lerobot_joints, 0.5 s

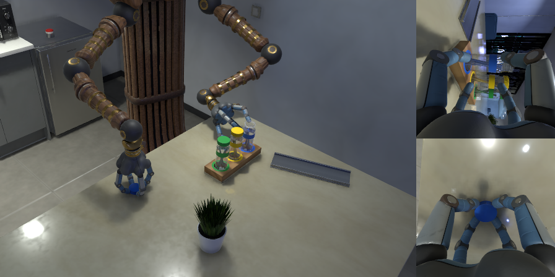R joints 57 76 -95 70 78 -81 14, 762 -518 17, 0 0 -100, 100 2 0, 47, tips 0 -33 178, 33 0 178, 0 33 178, -33 -1 177. L joints 25 71 -125 113 -22 -101 -21, 719 28 106, 99 7 -12, 4 71 70, 98, tips 0 58 179, 58 0 179, 1 -59 179, -59 0 179. Torso joints 513. Base. Camera 1880 -950 1123, -67 46 -58, 53 84 6
{"right_j1.pos": 56.6, "right_j2.pos": 76.0, "right_j3.pos": -94.9, "right_j4.pos": 69.8, "right_j5.pos": 78.2, "right_j6.pos": -80.6, "right_j7.pos": 13.9, "right_grip.pos": 24, "right_thumb_x.pos": 0.0, "right_thumb_y.pos": -32.9, "right_thumb_z.pos": 177.7, "right_index_x.pos": 33.4, "right_index_y.pos": 0.2, "right_index_z.pos": 177.6, "right_middle_x.pos": -0.2, "right_middle_y.pos": 33.5, "right_middle_z.pos": 177.6, "right_ring_x.pos": -32.7, "right_ring_y.pos": -0.8, "right_ring_z.pos": 177.4, "left_j1.pos": 24.8, "left_j2.pos": 70.8, "left_j3.pos": -125.4, "left_j4.pos": 112.6, "left_j5.pos": -21.8, "left_j6.pos": -100.9, "left_j7.pos": -20.6, "left_grip.pos": 50, "left_thumb_x.pos": 0.0, "left_thumb_y.pos": 58.5, "left_thumb_z.pos": 178.9, "left_index_x.pos": 58.4, "left_index_y.pos": -0.3, "left_index_z.pos": 178.6, "left_middle_x.pos": 0.6, "left_middle_y.pos": -58.7, "left_middle_z.pos": 178.7, "left_ring_x.pos": -58.8, "left_ring_y.pos": 0.1, "left_ring_z.pos": 178.5, "t1.pos": 513.3, "forward.pos": 0.0, "left.pos": 0.0, "turn_left.pos": 0.0}

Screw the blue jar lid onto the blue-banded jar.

{"right_j1.pos": 56.8, "right_j2.pos": 77.1, "right_j3.pos": -94.9, "right_j4.pos": 70.8, "right_j5.pos": 79.2, "right_j6.pos": -81.1, "right_j7.pos": 14.0, "right_grip.pos": 16, "right_thumb_x.pos": 0.0, "right_thumb_y.pos": -11.8, "right_thumb_z.pos": 166.4, "right_index_x.pos": 3.4, "right_index_y.pos": -0.8, "right_index_z.pos": 160.6, "right_middle_x.pos": 0.7, "right_middle_y.pos": 2.6, "right_middle_z.pos": 160.9, "right_ring_x.pos": -2.7, "right_ring_y.pos": 0.2, "right_ring_z.pos": 160.2, "left_j1.pos": 24.8, "left_j2.pos": 70.8, "left_j3.pos": -125.5, "left_j4.pos": 112.6, "left_j5.pos": -21.8, "left_j6.pos": -100.9, "left_j7.pos": -20.6, "left_grip.pos": 50, "left_thumb_x.pos": 0.0, "left_thumb_y.pos": 58.5, "left_thumb_z.pos": 178.9, "left_index_x.pos": 58.5, "left_index_y.pos": -0.2, "left_index_z.pos": 178.5, "left_middle_x.pos": 0.5, "left_middle_y.pos": -58.8, "left_middle_z.pos": 178.7, "left_ring_x.pos": -59.0, "left_ring_y.pos": 0.1, "left_ring_z.pos": 178.4, "t1.pos": 513.4, "forward.pos": 0.0, "left.pos": 0.0, "turn_left.pos": 0.0}
